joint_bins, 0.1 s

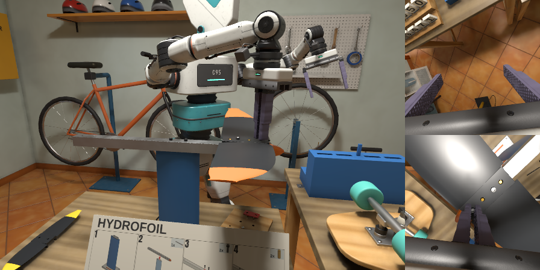R joints 104 20 -92 44 -83 102 123, 615 -231 417, 0 -1 -100, -99 15 0, 8. L joints 124 72 -95 108 -87 99 -25, 458 392 483, 34 8 -94, -80 -50 -33, 128. Torso joints 378. Base. Camera 1020 -719 588, -77 57 -27, 59 81 1

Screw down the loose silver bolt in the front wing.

128 127 127 125 129 128 173 45 128 128 128 128 128 128 128 255 128 128 128 128
